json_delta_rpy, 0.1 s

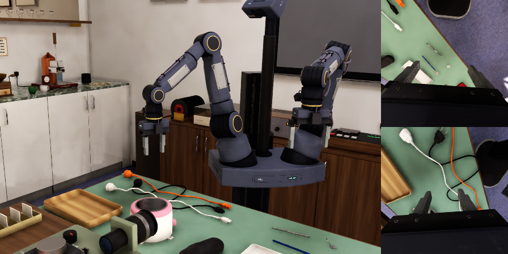R 142 -510 199, 0 0 -100, -41 91 0, 60. L 445 -21 300, 0 0 -100, 0 100 0, 110. Camera 1625 -618 657, -96 16 -24, 16 99 2

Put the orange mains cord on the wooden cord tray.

{"right": {"position": {"x": -22.7, "y": -6.6, "z": -9.7}, "rotation": {"roll": 0.2, "pitch": -0.2, "yaw": 3.1}, "grip": 0.45}}
